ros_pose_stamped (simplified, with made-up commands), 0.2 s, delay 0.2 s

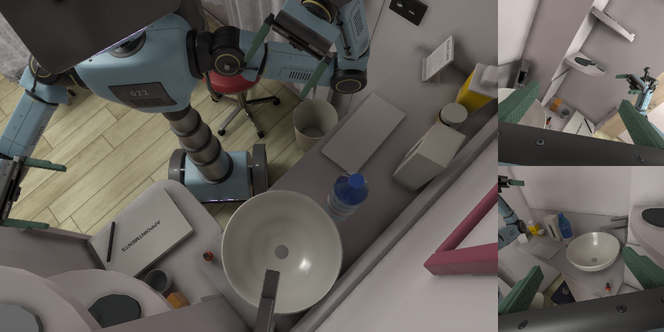R 406 -112 540, 12 94 -30, 99 -13 1, 110. L 219 362 623, 81 -57 -16, -51 -80 31, 110. Camera 574 364 1134, -33 -11 -94, 2 99 -12
right_pose: {position: {x: 0.4065, y: -0.1117, z: 0.5399}, orientation: {x: -0.605, y: -0.535, z: -0.445, w: 0.387}}
right_gripper: {position: 0.1100}
left_pose: {position: {x: 0.2185, y: 0.3618, z: 0.6229}, orientation: {x: 0.755, y: -0.111, z: 0.577, w: 0.293}}
left_gripper: {position: 0.1100}

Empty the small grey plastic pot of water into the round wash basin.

right_pose: {position: {x: 0.4064, y: -0.1118, z: 0.5494}, orientation: {x: -0.605, y: -0.535, z: -0.445, w: 0.387}}
left_pose: {position: {x: 0.2185, y: 0.3618, z: 0.6329}, orientation: {x: 0.754, y: -0.111, z: 0.577, w: 0.293}}
